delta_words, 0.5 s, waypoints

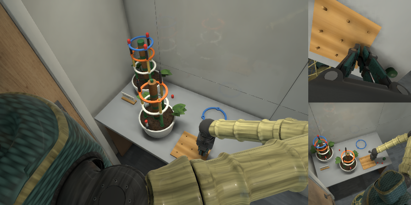R 174 982 452, 0 100 0, 91 0 -41, 11. Base. Camera 1051, -8 77 64, 100 10 0

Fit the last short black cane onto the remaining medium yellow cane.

R left 22 up 113 away 15 cw 2 close 11 B500500500
